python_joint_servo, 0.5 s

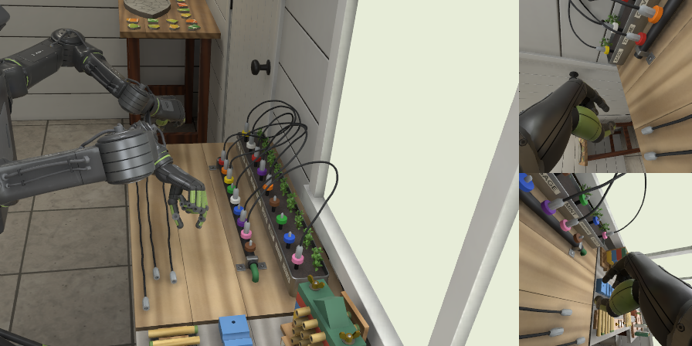R joints 107 10 -114 102 65 -107 97, 486 -111 128, -2 -55 -84, 94 -30 17, 15, tips 15 26 124, 15 68 125, 6 43 74, -10 40 66, -22 39 59. L joints 95 60 -105 118 32 -94 59, 494 378 118, 1 62 -78, -98 -14 -13, 10, tips 15 -29 124, 15 -64 125, 7 -44 74, -10 -40 66, -21 -39 60. Torso joints 394. Base. Camera 327 -1168 936, 24 82 -53, 97 -23 9
right.servo_j([1.864, 0.173, -1.993, 1.778, 1.128, -1.873, 1.698])
right.gripper.move(0.015)
right.move_thumb(0.015, 0.026, 0.124)
right.move_index(0.015, 0.068, 0.125)
right.move_middle(0.006, 0.043, 0.074)
right.move_ring(-0.010, 0.040, 0.066)
right.move_little(-0.022, 0.039, 0.059)
left.servo_j([1.660, 1.053, -1.832, 2.065, 0.558, -1.643, 1.026])
left.gripper.move(0.010)
left.move_thumb(0.015, -0.029, 0.124)
left.move_index(0.015, -0.064, 0.125)
left.move_middle(0.007, -0.044, 0.074)
left.move_ring(-0.010, -0.040, 0.066)
left.move_little(-0.021, -0.039, 0.060)
torso.move(0.394)
base.move(0.000, 0.000, 0.000)

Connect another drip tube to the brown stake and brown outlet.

right.servo_j([1.847, 0.119, -2.132, 1.874, 1.086, -1.876, 1.446])
right.move_middle(0.006, 0.044, 0.074)
right.move_ring(-0.010, 0.040, 0.065)
right.move_little(-0.021, 0.039, 0.059)
left.servo_j([1.640, 1.115, -1.948, 2.145, 0.403, -1.619, 0.810])
left.move_index(0.015, -0.065, 0.125)
left.move_middle(0.006, -0.044, 0.074)
